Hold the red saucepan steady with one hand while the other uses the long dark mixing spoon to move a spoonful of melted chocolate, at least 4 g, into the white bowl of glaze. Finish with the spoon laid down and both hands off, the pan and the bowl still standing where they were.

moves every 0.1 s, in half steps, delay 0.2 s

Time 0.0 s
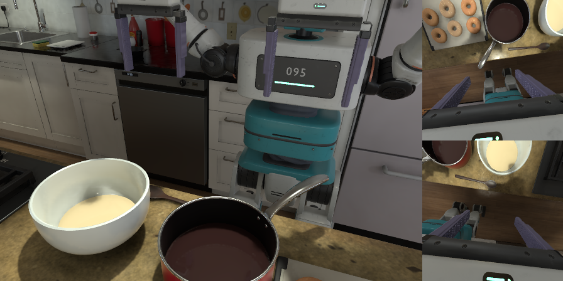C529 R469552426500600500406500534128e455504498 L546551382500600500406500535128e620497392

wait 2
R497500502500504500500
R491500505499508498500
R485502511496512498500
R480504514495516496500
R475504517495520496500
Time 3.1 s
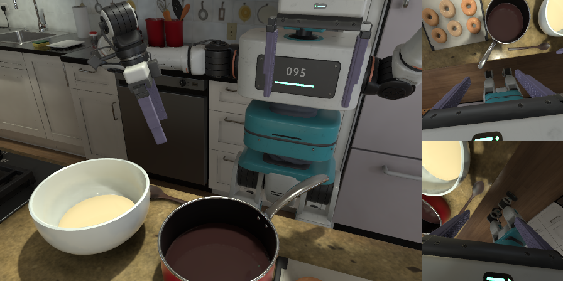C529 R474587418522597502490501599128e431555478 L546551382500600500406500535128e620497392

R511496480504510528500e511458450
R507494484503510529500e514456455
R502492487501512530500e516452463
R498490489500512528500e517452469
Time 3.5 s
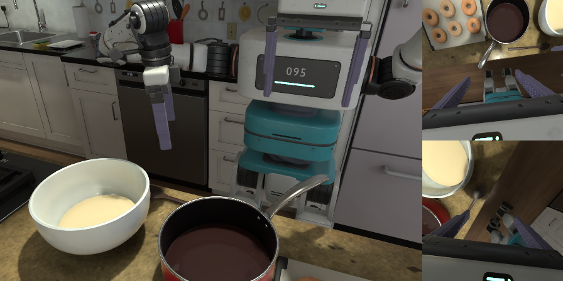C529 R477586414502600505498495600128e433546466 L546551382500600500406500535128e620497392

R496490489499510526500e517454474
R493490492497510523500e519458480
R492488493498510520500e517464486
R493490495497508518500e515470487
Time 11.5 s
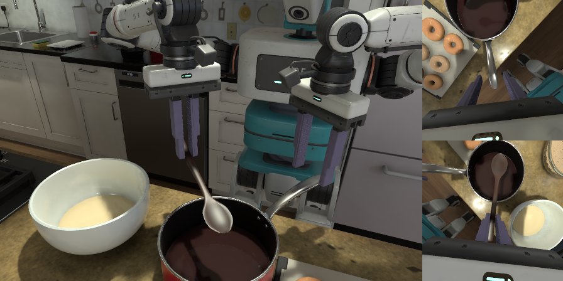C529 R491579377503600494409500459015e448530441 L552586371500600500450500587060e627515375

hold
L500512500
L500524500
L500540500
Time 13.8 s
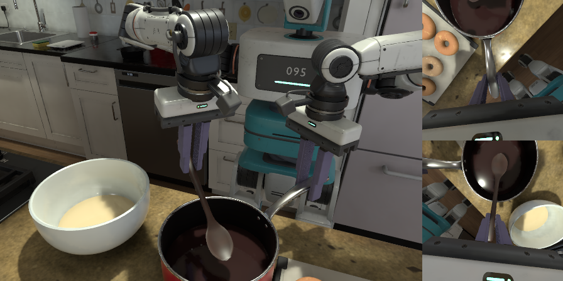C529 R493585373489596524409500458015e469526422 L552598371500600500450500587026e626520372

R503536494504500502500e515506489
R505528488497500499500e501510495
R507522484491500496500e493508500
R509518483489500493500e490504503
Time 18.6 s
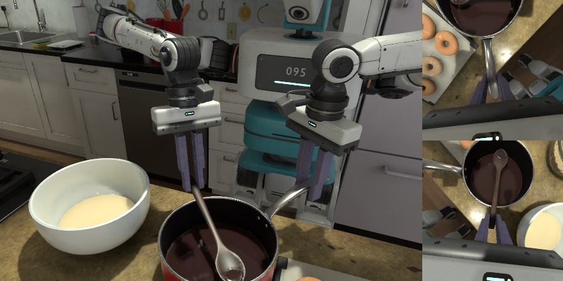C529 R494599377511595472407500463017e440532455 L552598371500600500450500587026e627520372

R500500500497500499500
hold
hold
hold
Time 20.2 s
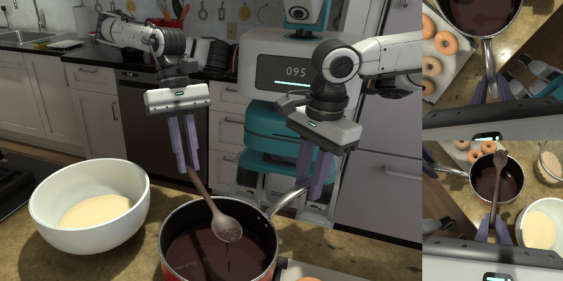C529 R492591382517589457407500462017e435536471 L552598371500600500450500587026e627520372

hold
hold
R500500500
hold
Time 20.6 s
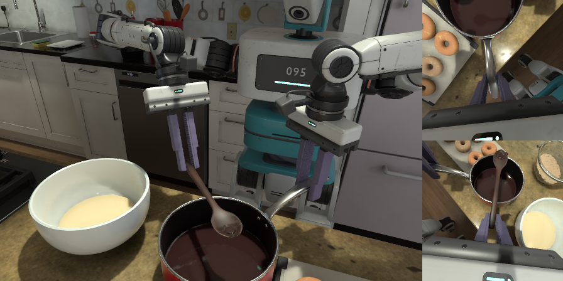C529 R492591382517588456407500462017e434536471 L552598371500600500450500587026e627520372

hold
hold
hold
hold
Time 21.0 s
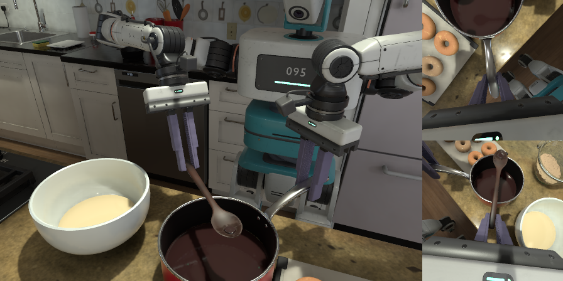C529 R492591382517588457407500462017e435536471 L552598371500600500450500587026e627520372

hold
hold
hold
hold
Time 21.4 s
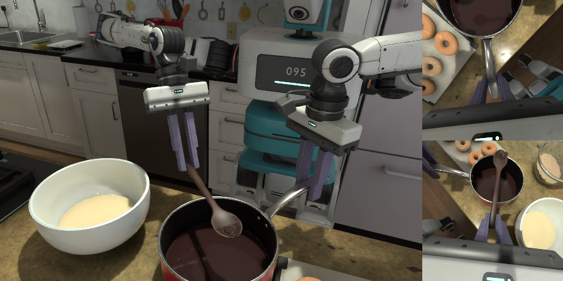C529 R492591382517588457407500462017e434536471 L552598371500600500450500587026e627520372

hold
R498494504506500503500
R497490506515500505500
R497484506524502509500
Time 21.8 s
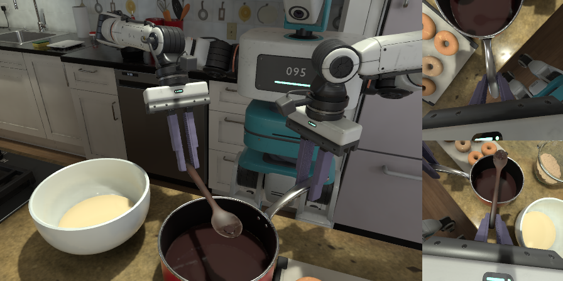C529 R492591382517589457407500462017e435535470 L552598371500600500450500587026e627520372

R497480506530502513500
R499476503534500515500
R499478498534500515500
R501480495533500513500
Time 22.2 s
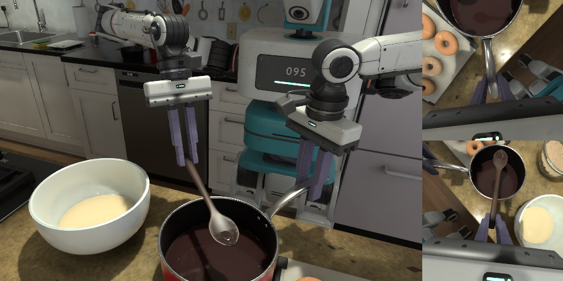C529 R491587384510596475407500463017e441527458 L552598371500600500450500587026e627520372

R502482492533500513500e556466429
R505484488533500513500e562470427
R505488485530500513500
R506506487522500510500
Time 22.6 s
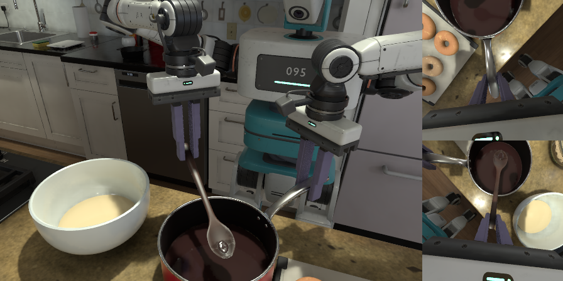C529 R491583382499600502407500463017e453520442 L552598371500600500450500587026e627520372

R503522489516500507500
R502530492509500504500
R502532492504500502500
R503530489497500499500
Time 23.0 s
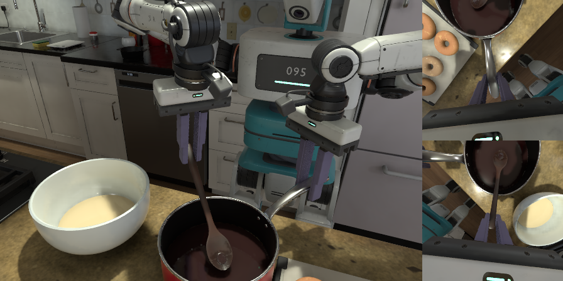C529 R492585380493598518407500463017e461521432 L552598371500600500450500587026e627520372

R504526486494500497500
R507522484491500496500
R508520482488500495500
R508518482488500495500
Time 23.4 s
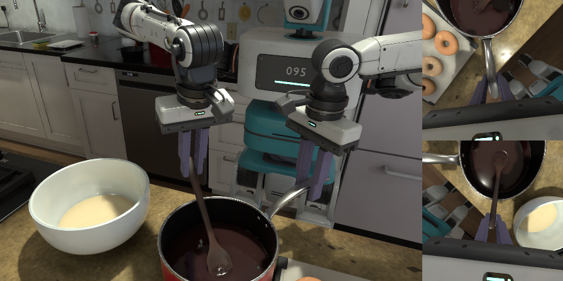C529 R493592377494599515407500463017e460524431 L552598371500600500450500587026e627520372

R509516479488500495500
R509516479489500497500e498502501
R508514482490500494500e496500505
R502508492484500493500
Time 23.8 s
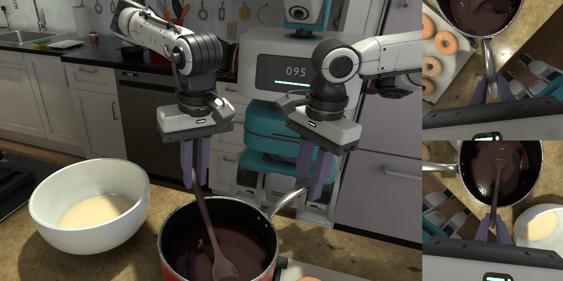C529 R495595373497600508407500463017e458525432 L552598371500600500450500587026e627520372

R498504504476502491500
R494500513471500489500
R491500517467500487500
R494502517467500487500
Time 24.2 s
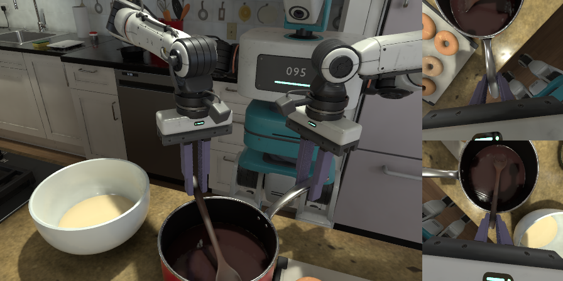C529 R495597372502600493407499463018e450526441 L552598371500600500450500587026e627520372

R496506516467500487500
R497506511469500486500
R496506509472500488500
R499506505482500492500
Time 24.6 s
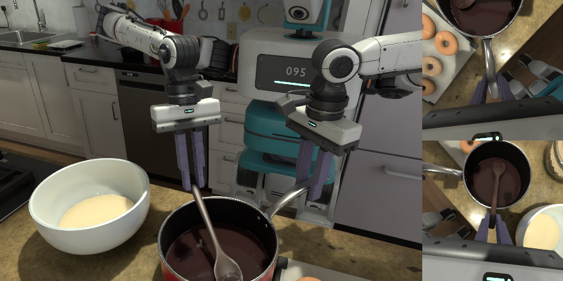C529 R494598376512594468407499463017e439532458 L552598371500600500450500587026e627520372

hold
R500502500499498498500
hold
hold
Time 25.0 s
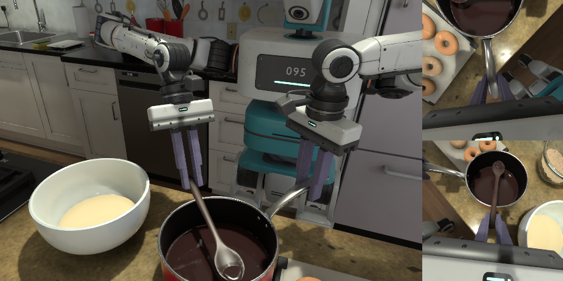C529 R494599377516589458407500463017e436536464 L552598371500600500450500587026e627520372

hold
R500500500498502501500
hold
R500500500500500500500
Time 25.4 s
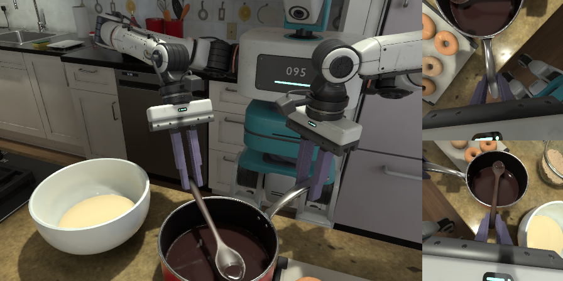C529 R494599377517589458407500463017e436536464 L552598371500600500450500587026e627520372

hold
R501498497506500503500
R501494495515500505500
R504492491521500509500
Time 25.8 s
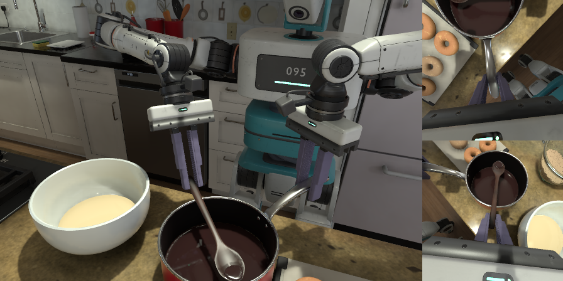C529 R494599377516589458407500463017e436535463 L552598371500600500450500587026e627520372

R505492488524500509500e535464441
R506496487524500509500
R506500490521502509519
R504502491515502505500
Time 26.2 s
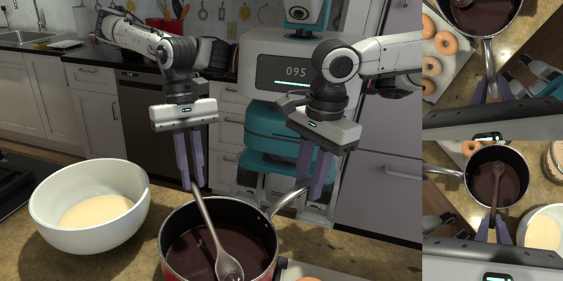C529 R494597374510596474407500463017e443529451 L552598371500600500450500587026e627520372

R503502494509500504500
R501502497
hold
R499500498500500500500
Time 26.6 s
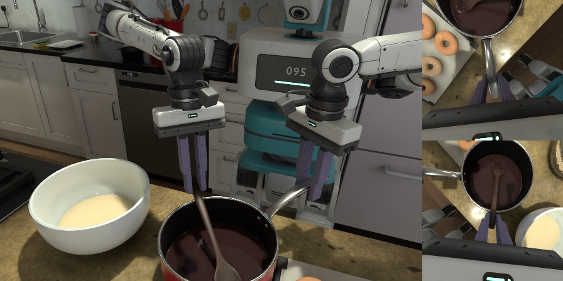C529 R495598373506599484407500464036e447527444 L552598371500600500450500587026e627520372

R501498497
R503490494
R505484488503500501500
R508494474512500505500
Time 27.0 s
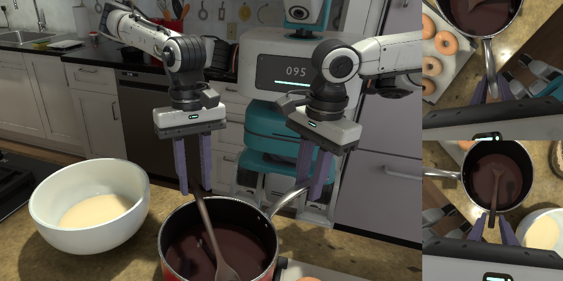C529 R495597372506599484407500464036e448527444 L552598371500600500450500587026e627520372

R513510463519500510500
R516524456525500511500
R518532455528502512500
R517538461521500509500
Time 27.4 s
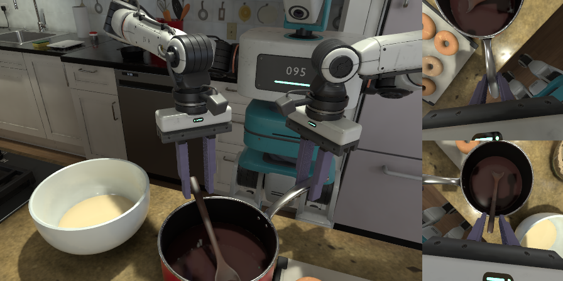C529 R498597366502600495407500463036e459527431 L552598371500600500450500587026e627520372

R513538467515500505500
R507532475509500504500
R506524483505500504500
R501514490502500503500
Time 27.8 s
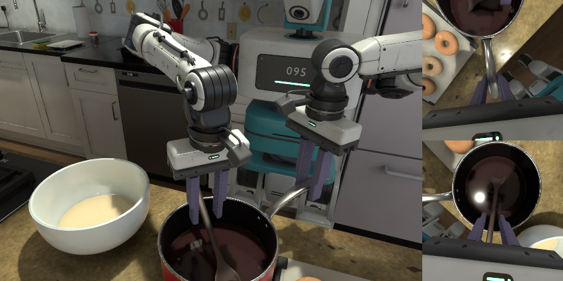C529 R501605358496599511407500464036e472533417 L552598371500600500450500587026e627520372

hold
hold
hold
R503500501500500500464
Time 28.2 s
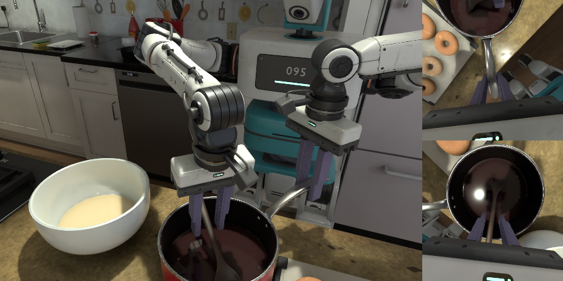C529 R501608356494599513407499463036e474535416 L552598371500600500450500587026e627520372

hold
hold
hold
hold
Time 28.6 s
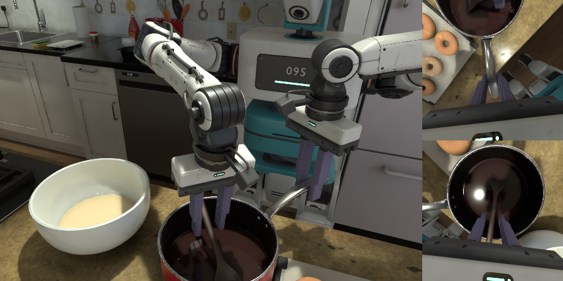C529 R502608356494599513407499463035e474535416 L552598371500600500450500587026e627520372

hold
hold
hold
hold
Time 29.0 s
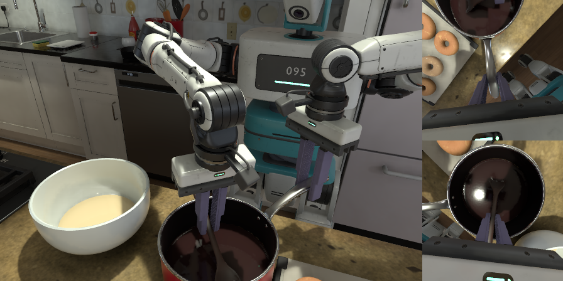C529 R502608356494599513407499463015e474535416 L552598371500600500450500587026e627520372

hold
hold
R503498494e509494499
R506496490
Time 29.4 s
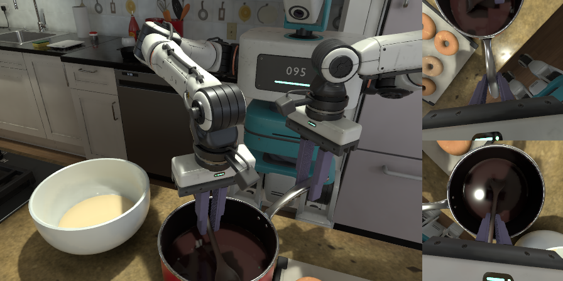C529 R502608356494599513407499463015e474535416 L552598371500600500450500587026e627520372

R506490490494500497500
R501484495485500495500
R497478502474500492500
R495476507470500487500
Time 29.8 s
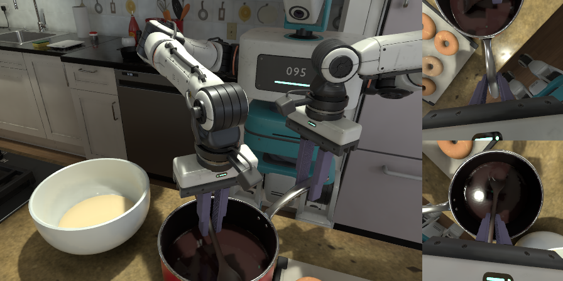C529 R503606355496599509407500463015e473532417 L552598371500600500450500587026e627520372

R495476512467500487500
R495480512467500487500
R497484511469500486500
R499486510471500486500e450498561
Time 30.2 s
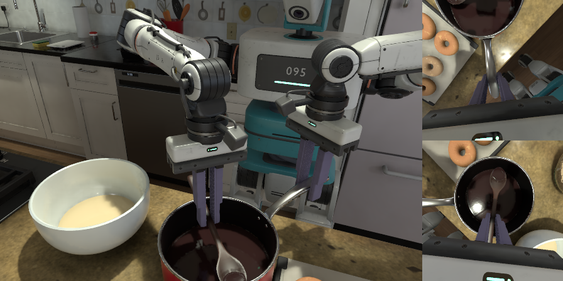C529 R502601356504599486407498464015e457529431 L552598371500600500450500587026e627520372

R500488504479500491500
R501494502490498494500
hold
R500500500500500500500
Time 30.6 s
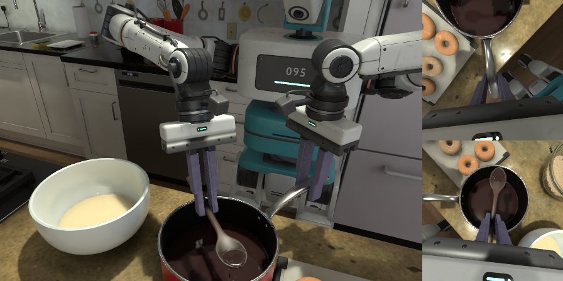C529 R501598358512594467407499464015e449529441 L552598371500600500450500587026e627520372

R500500500
hold
hold
hold
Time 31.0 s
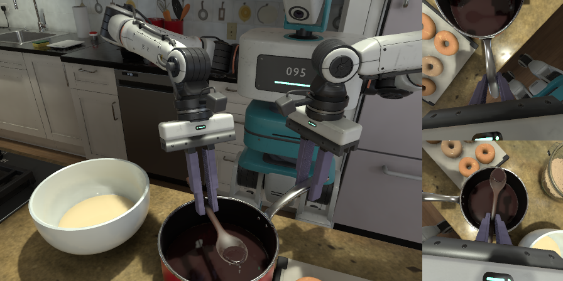C529 R501598358512594467407499464015e449529441 L552598371500600500450500587026e627520372

hold
hold
hold
hold
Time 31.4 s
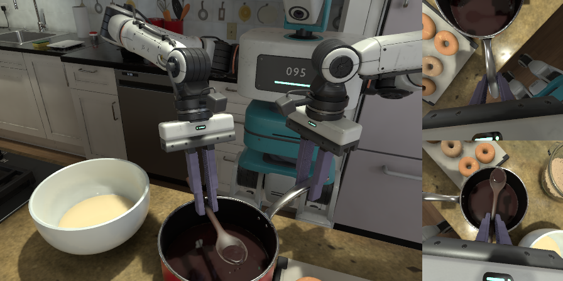C529 R501598358512594467407499464015e449529441 L552598371500600500450500587026e627520372

hold
hold
hold
hold
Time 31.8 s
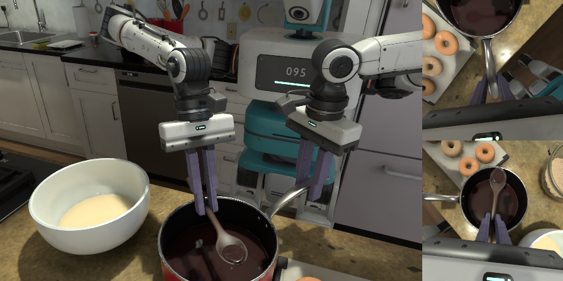C529 R501598358512594467407499464015e449529441 L552598371500600500450500587026e627520372

hold
hold
hold
R501498502
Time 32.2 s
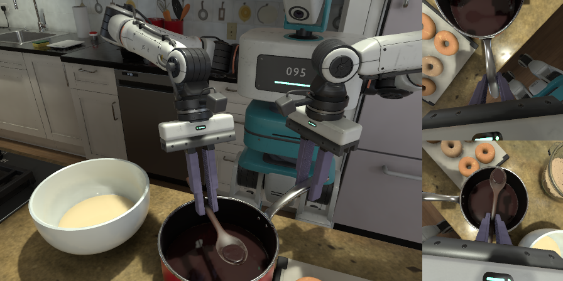C529 R501598358512594467407499464015e449529441 L552598371500600500450500587026e627520372

R499492505
R494482513
R488470523500502500500
R483462531500504500500
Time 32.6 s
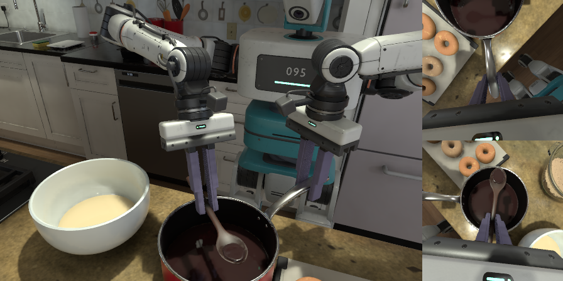C529 R501597359512594467407499464015e448528442 L552598371500600500450500587026e627520372

R473468537501510502500
R461480541501516502500
R453490543500520500500e477496552
R449498543500524500500e476500555
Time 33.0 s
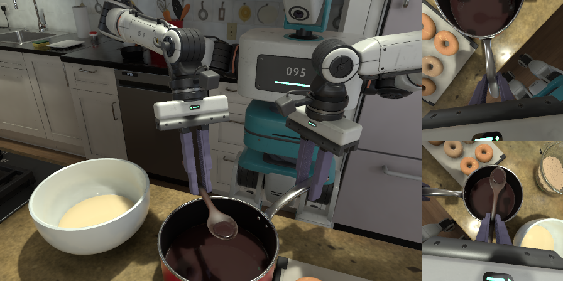C529 R496590366510594466405499469015e444526451 L552598371500600500450500587026e627520372

R448500541500526500500e479506551
R448502541502526499500e481508548
R448500539502526499500
R447500537501526502500
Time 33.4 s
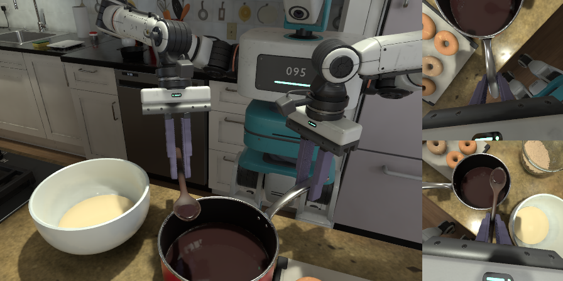C529 R485590375504593464401499487015e439527463 L552598371500600500450500587026e627520372

R449500536501526502500
R448500534500526500500
R447500533500526500500
R449500532502524499500
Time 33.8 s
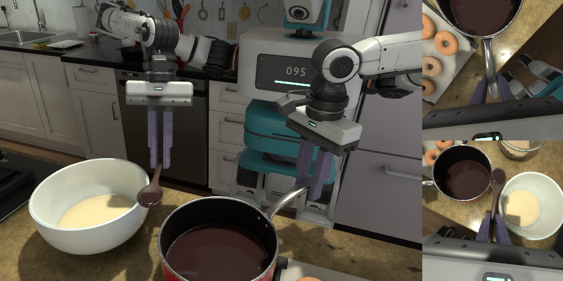C529 R474590384497593464400499507015e436531473 L552598371500600500450500587026e627520372

R453500527502524496500
R462500522500522493500
R477500513500518484500
R491498505499514475500
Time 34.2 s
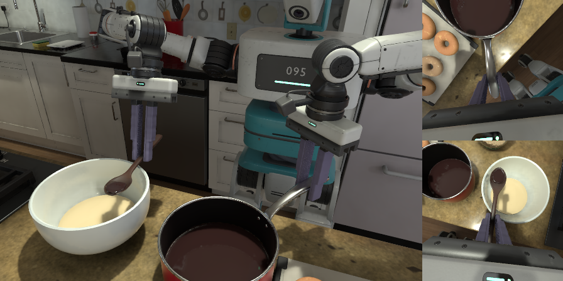C529 R463590390493594466403501525015e434536480 L552598371500600500450500587026e627520372

R501498502497510467500e497518527
R506498499498508464500
R505496497497508463500
R505496497497510463500
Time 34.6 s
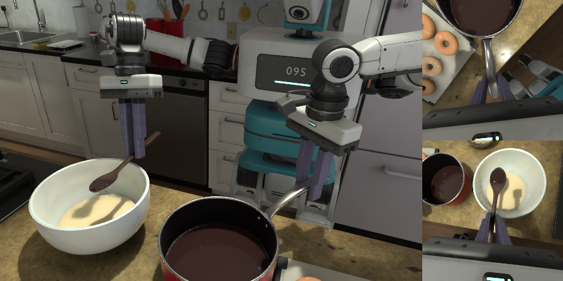C529 R461589391509593465408521534015e433540486 L552598371500600500450500587026e627520372

R503496498497510463500
R502496496496510465500
R502496496498508464500
R501494497497508463500
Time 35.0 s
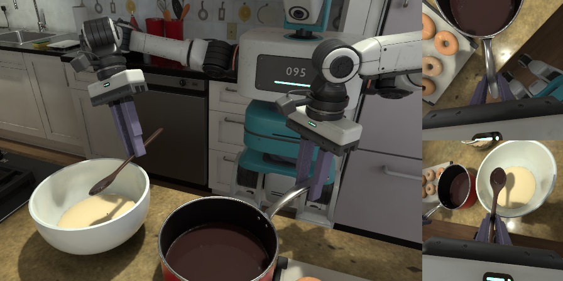C529 R462589391532587462421546540015e432546490 L552598371500600500450500587026e627520372

R498492497497510463500
R496492498497510463500
R496494498497508463500
R495494499498508464500
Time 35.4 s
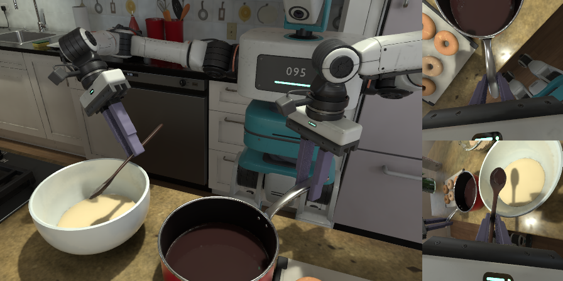C529 R462587390552574457440567544015e432550493 L552598371500600500450500587026e627520372

R495494499498510464500
R492494498498510464500
R490494499497508463500
R489494497496508465500
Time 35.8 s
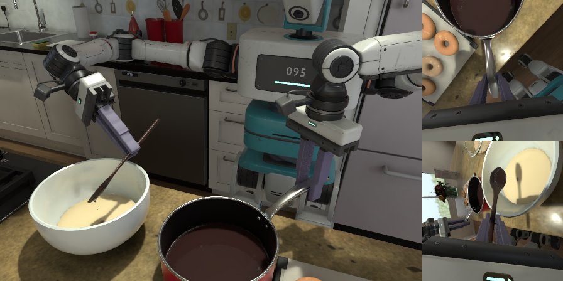C529 R461586390567556452464582545015e432554495 L552598371500600500450500587026e627520372

R492496498498508476500
R495496499498504485500
R497498499500502488500
R497500499500502488500
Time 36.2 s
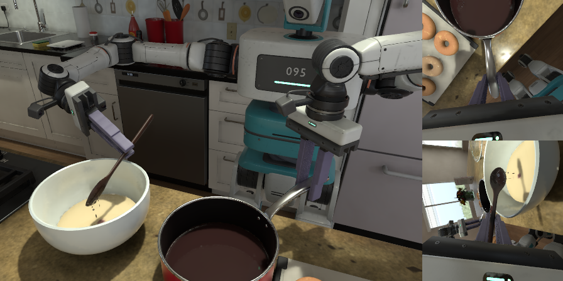C529 R459585389575539447486588545015e432555496 L552598371500600500450500587026e627520372

R497500499498502489500
R497498499498502489500
R497498499499502491500e499518503 Le502500499
R497500499499502491500
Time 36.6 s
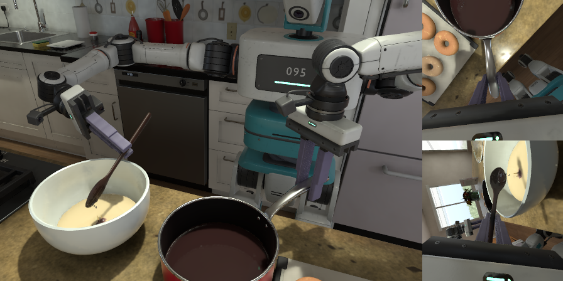C529 R459584389577532446494589545015e432556496 L552598371500600500450500587026e627520372

R494502501499504491500e500526504 Le500500500
R496498500498502489500e502528503 Le500500500
R497498502499502491500e503524501
R496498500498502489500e501524502 Le500500500
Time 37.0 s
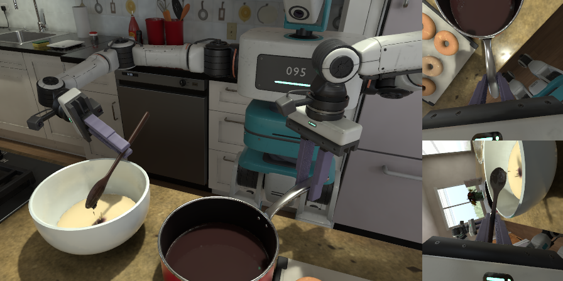C529 R458584389578527444500590544015e432561496 L552598371500600500450500587026e627520372

R497498499498502489500e504524502
R497500499499502491500e503522501
R495498499499502491500e504522502
R493498500500504484500e505536501
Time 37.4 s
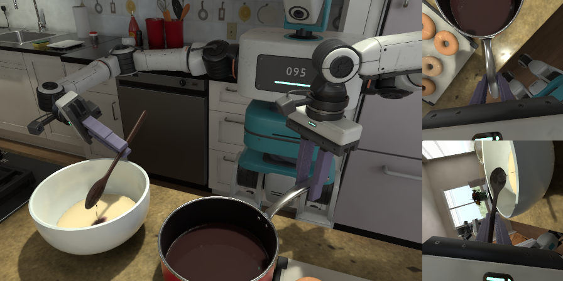C529 R457584389579521443508590544015e432565497 L552598371500600500450500587026e627520372

R490498499498506476500e508550502
R487498501497506474500e511552503
R488498500497506479500e510544501
R493498500499504487500e507530500
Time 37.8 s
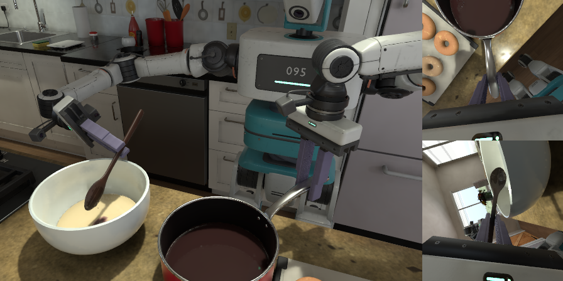C529 R455584389580510440521588543015e434575497 L552598371500600500450500587026e627520372

R497498499500502493500
hold
R500500500
hold
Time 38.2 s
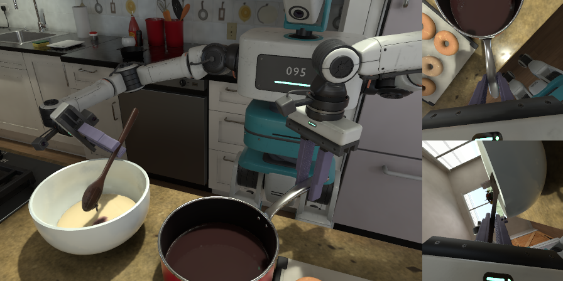C529 R454583389578502438530586542015e435579497 L552598371500600500450500587026e627520372

hold
hold
hold
hold
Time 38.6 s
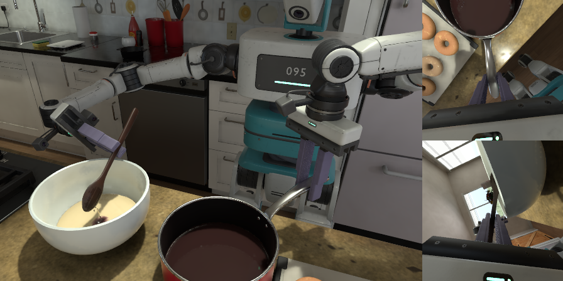C529 R454583389579502438530586542015e435579497 L552598371500600500450500587026e627520372

hold
hold
hold
hold
